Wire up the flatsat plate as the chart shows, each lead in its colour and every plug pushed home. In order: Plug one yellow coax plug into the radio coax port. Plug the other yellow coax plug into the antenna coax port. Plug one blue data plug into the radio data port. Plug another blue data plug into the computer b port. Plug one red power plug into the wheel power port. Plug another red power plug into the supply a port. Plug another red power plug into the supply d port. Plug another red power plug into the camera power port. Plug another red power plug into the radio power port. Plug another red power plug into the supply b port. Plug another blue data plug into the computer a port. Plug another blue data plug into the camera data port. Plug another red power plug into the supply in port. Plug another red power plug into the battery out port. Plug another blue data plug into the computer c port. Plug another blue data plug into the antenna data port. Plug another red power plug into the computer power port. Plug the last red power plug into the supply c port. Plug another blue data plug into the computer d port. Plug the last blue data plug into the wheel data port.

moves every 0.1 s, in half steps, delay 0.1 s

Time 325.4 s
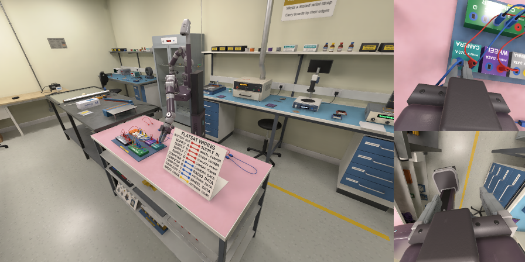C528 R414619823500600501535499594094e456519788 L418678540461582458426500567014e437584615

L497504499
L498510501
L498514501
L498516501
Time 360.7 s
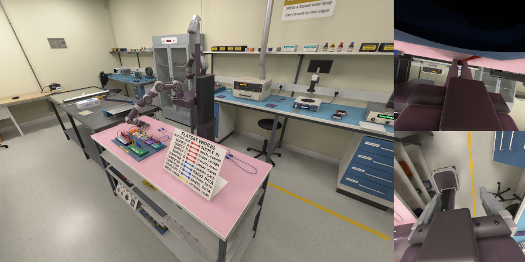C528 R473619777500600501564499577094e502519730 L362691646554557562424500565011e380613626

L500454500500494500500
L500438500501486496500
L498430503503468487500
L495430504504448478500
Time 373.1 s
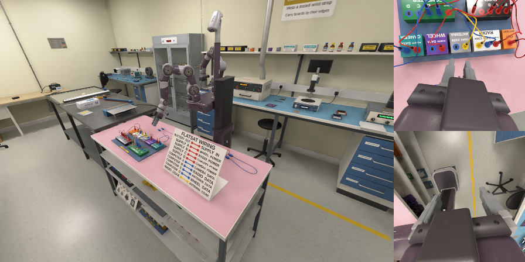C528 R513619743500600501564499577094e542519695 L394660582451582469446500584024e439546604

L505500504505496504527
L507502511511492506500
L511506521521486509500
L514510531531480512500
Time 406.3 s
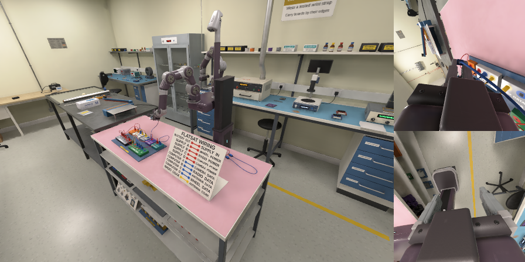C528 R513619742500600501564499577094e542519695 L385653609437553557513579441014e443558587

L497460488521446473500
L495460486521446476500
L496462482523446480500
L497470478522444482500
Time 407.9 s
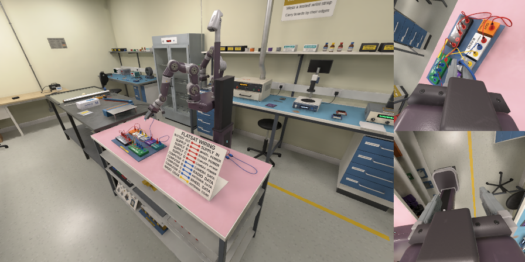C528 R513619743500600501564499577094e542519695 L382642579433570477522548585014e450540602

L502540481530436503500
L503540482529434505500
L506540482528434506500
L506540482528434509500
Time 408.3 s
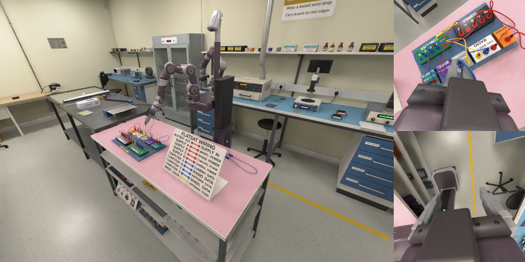C528 R513619743500600501564500577094e542519695 L382651575445576466477526594014e443545602

L505542484527434511500
L505546486525440510500
L505552491517456508500
L502554494509474505500
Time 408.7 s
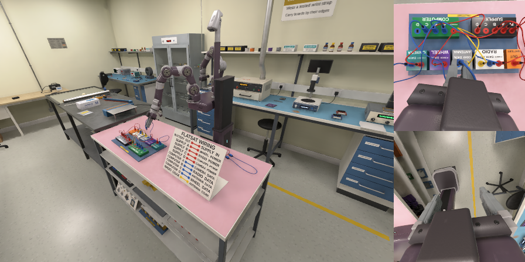C528 R513619743500600501564500577094e542519695 L383660572458581459435505576014e435551602

L504548498505488504500
L503536500
L504520501
L504508501
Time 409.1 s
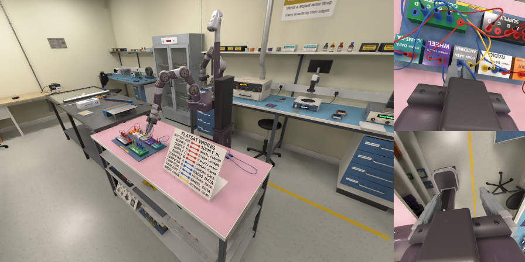C528 R513619743500600501564499577094e542519695 L382671571461582458425499567014e431560601

L502500501
hold
hold
hold
L502510501
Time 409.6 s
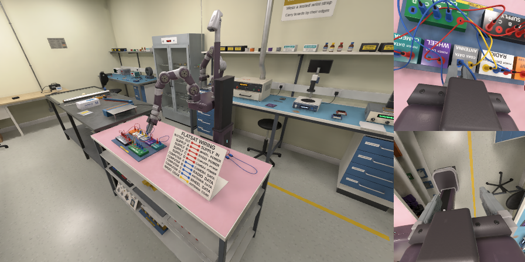C528 R513619743500600501564499577094e542519695 L383672571461582458426499567014e431561601

L500520503
L500524503
L500518503
L502514501
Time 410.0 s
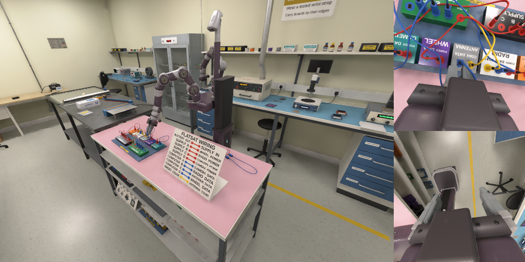C528 R513619743500600501564499577094e542519695 L382676571461582458426500567014e429564601

L502508501
L503510500
L503510500
L502506501
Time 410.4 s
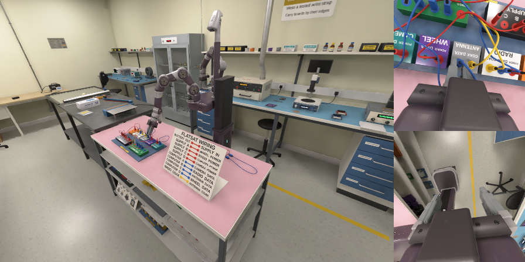C528 R513619743500600501564499577094e542519695 L382679571461582457426500567014e429567601

hold
hold
hold
L502508501
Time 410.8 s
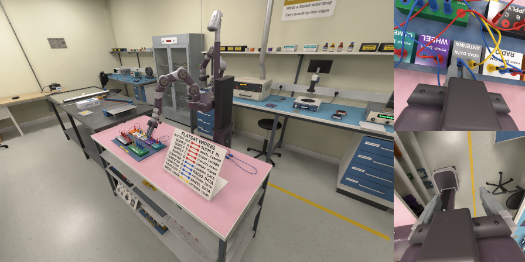C528 R513619743500600501564499577094e542519695 L382680571461582457426500567014e428568601

L503514500
L503518500
L503520500
L502516501
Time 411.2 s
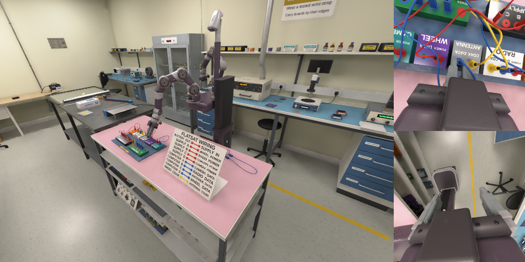C528 R514619743500600501564500577094e542519695 L382681571460581457426499567014e428570601

hold
hold
hold
L503508500
L503504500502500497514
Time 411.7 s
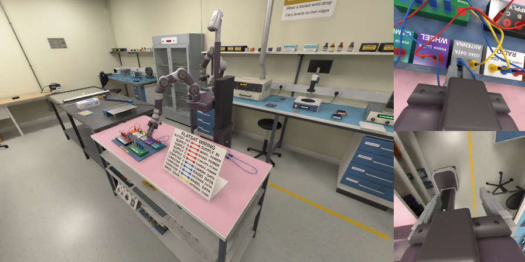C528 R514619743500600501564500577094e542519695 L382681571460581457426499567014e428570601

L503502500502500497512
hold
hold
L503496502
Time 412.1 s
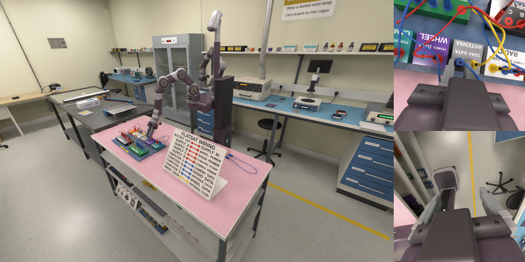C528 R513619743500600501564499577094e542519695 L382682571461582458426500567026e428570601

L506488505
L510478510
L517464518
L523450526
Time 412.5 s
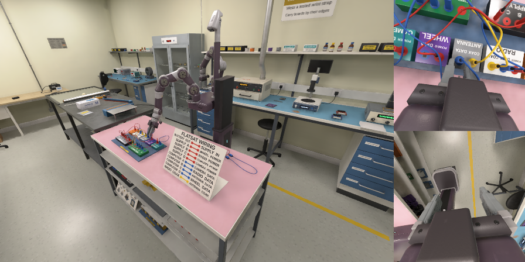C528 R513619742500600501564499577094e542519695 L384679572461582458426499567025e429568602

L528442529
L528440532
L527440534
L526442532
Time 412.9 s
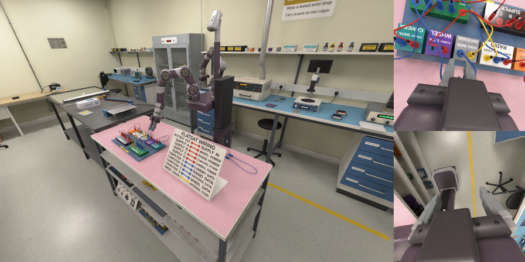C528 R513619742500600501564499577094e542519695 L389668578462582458426500567025e433557605

L522456524
L513474515e521480512
L507488508
hold
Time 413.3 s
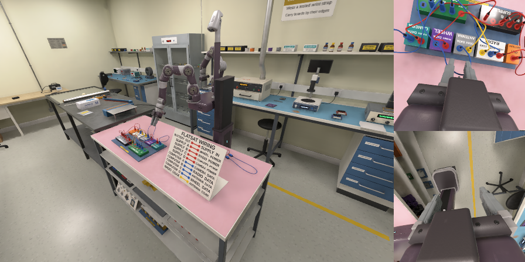C528 R514619743500600501564499577094e542519695 L393661583461582458426499567026e439549609

hold
hold
B499500501
L503498500 B493500506
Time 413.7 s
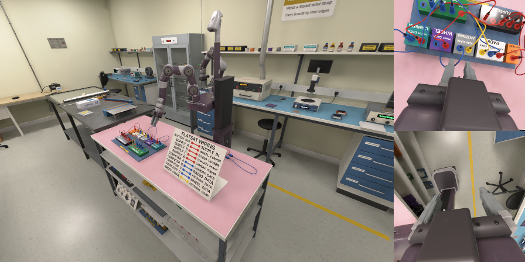C528 R513619743500600501564499577094e542520695 L393660583461582458426499567026e439549609

B481500516
B467499528
B455498539
B445498547
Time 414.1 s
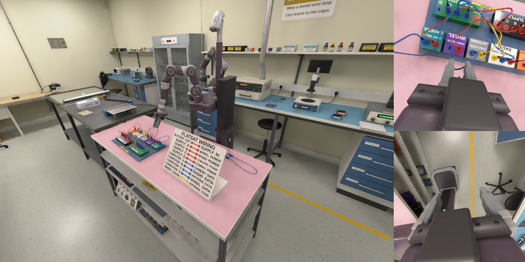C528 R514619736501600500559500581094e546520690 L404661569464582455422500563026e447548601

B439498552
B437497554
B438497553
B443497549
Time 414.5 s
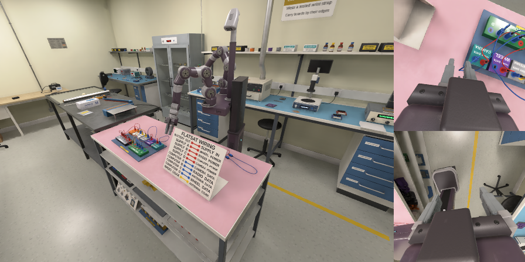C528 R522619716500600501546499589094e558520678 L438661535471582451413499550026e474548574

B451498543
B461499534
B473499523
B487499511
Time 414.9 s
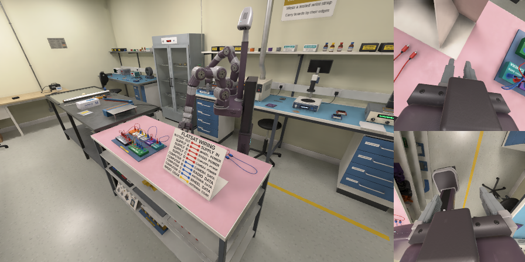C528 R529619703500600501535499594094e570520669 L467660513477582448408499539026e499549555

hold
hold
hold
hold
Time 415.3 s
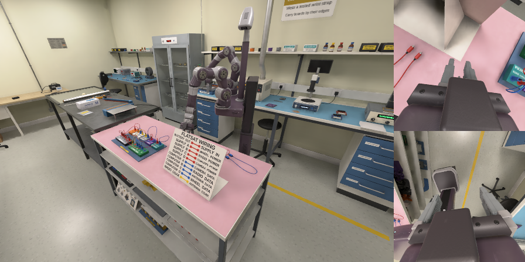C528 R528619703500600500534500594094e572520668 L468661512478582447408500538026e504549553

hold
hold
hold
hold
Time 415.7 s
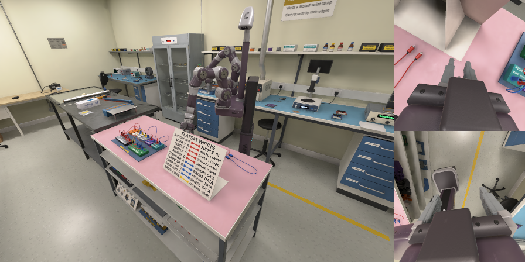C528 R529619703500600501534499594094e572520668 L469660512478582447408499538026e504549553

hold
hold
L508500497499496503526
L516500495500492504500
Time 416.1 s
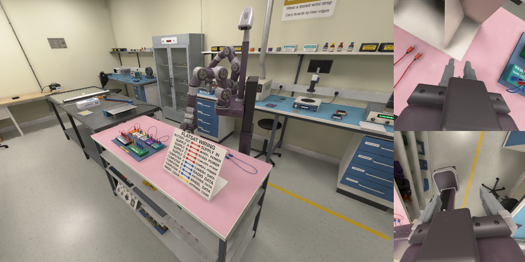C528 R529619703500600501534499594094e572520668 L469660512478582447408499538028e504549553

L528502489502484511500
L538506485503478515500
L543508482506472520500
L545510481510468522500
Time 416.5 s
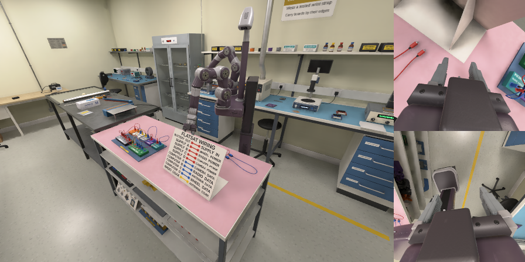C528 R529619703500600501534499594094e572520668 L475662509477581446404490526052e507550552

L546512482512466526500
L544512484514464529500
L545510485518460531500e541508486
L545510485520458535500e530504476
